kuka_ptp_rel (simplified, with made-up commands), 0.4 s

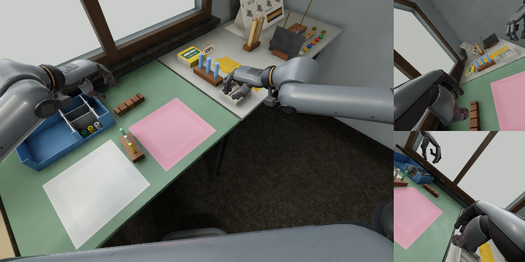R joints 54 87 -75 124 55 -13 29, 568 -171 924, 23 23 -95, 69 65 33, 13, tips 17 32 124, 25 62 124, 6 62 124, -13 40 66. L joints 7 63 -8 129 54 -51 17, 563 235 983, 29 -16 -94, -83 44 -33, 30, tips 17 -23 124, 26 -70 125, 6 -70 124, -13 -41 67. Torso joints 619. Base. Camera 120 -8 1363, 56 -5 -82, -9 -100 0

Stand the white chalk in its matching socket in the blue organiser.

R: PTP_REL {A1 -0.68, A2 0.16, A3 0.62, A4 0.42, A5 -1.13, A6 -0.11, A7 0.87}
R: GRIP(12.8)
L: PTP_REL {A1 -1.05, A2 0.31, A3 0.97, A4 0.71, A5 0.23, A6 0.14, A7 -0.07}
L: GRIP(30.2)
SET_base({forward -8.0, left -0.1, turn_left 2.03})
